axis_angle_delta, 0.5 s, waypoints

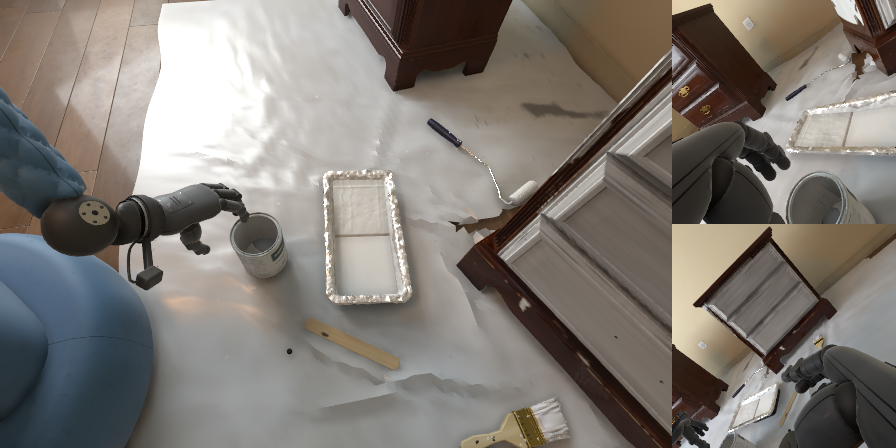R 432 -79 370, -55 81 -20, 84 53 -13, 96, tips 17 -13 122, 29 106 123, 6 107 125, -18 107 121. L 238 454 247, 1 15 -99, -11 -98 -15, 68, tips 17 -5 123, 27 -89 124, 6 -90 125, -16 -90 121. Camera 552 329 761, -26 43 -87, 83 56 3

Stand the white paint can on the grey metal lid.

right position: 0.0 0.0 0.0; rotation: -0.76 -0.62 -0.18 0.1
left position: 0.0 -0.3 0.5; rotation: -0.36 -0.59 0.72 0.9; gripper: 7.1; thumb: 0.0 0.1 0.0; index: 0.0 -0.1 0.0; middle: 0.0 -0.1 0.0; ring: 0.0 -0.1 0.0
